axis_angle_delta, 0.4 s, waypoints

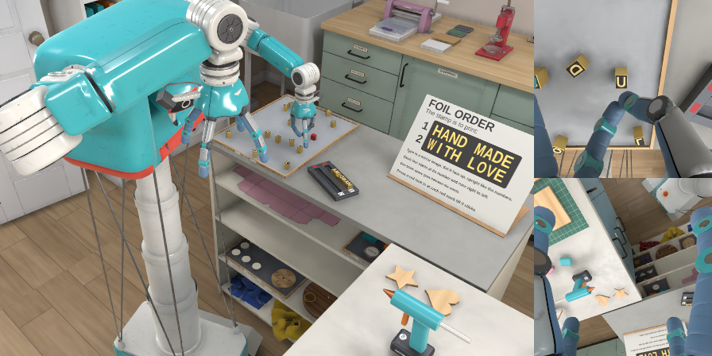R 380 -300 524, 0 0 -100, 0 100 0, 126, tips 0 -73 123, 72 0 123, 0 72 123, -72 0 123. L 291 463 83, 0 -1 -100, 91 42 0, 0, tips 0 4 124, 96 0 109, 0 -7 124, -96 0 108. Base. Camera 699 -923 990, -29 74 -61, 93 36 1

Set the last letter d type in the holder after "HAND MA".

right position: 0.0 0.0 0.0; ring: 0.0 0.0 0.0
left position: -1.3 0.8 0.1; rotation: 0.07 0.00 -1.00 3.5; gripper: 1.9; thumb: 0.0 1.3 0.0; index: 0.0 0.0 0.0; middle: 0.0 -1.1 -0.1; ring: 0.0 0.0 0.0
base: 0.0 0.0 0.0
